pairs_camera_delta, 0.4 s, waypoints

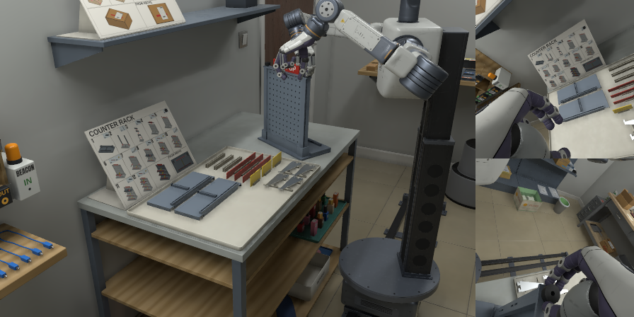R 276 -344 1829, 2 91 41, 29 39 -88, 18, tips 14 30 124, 24 63 126, 6 64 125, -10 41 62, -21 40 56. L 168 -258 1413, 2 92 40, 97 8 -23, 33, tips 15 -23 125, 24 -70 125, 6 -71 125, -10 -40 66, -21 -39 59. Base. Camera 791, -2 -92 -40

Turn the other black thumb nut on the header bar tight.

R: position x=+1 y=+0 z=-1 rotation rx=+0.6 ry=+42.3 rz=+18.9 grip=-15 thumb thumb_x=+4 thumb_y=+20 thumb_z=-7 index index_x=-2 index_y=-10 index_z=-3 middle middle_x=+0 middle_y=-9 middle_z=-3 ring ring_x=+0 ring_y=+1 ring_z=-4 little little_x=+1 little_y=+1 little_z=-3 | L: position x=+0 y=+1 z=-1 grip=+1 thumb thumb_x=+0 thumb_y=+0 thumb_z=+0 index index_x=+0 index_y=+0 index_z=+1 middle middle_x=+0 middle_y=+0 middle_z=+0 ring ring_x=-1 ring_y=+0 ring_z=+0 little little_x=+1 little_y=+0 little_z=+0 | base forward=+0 left=+0 turn_left=+0.0
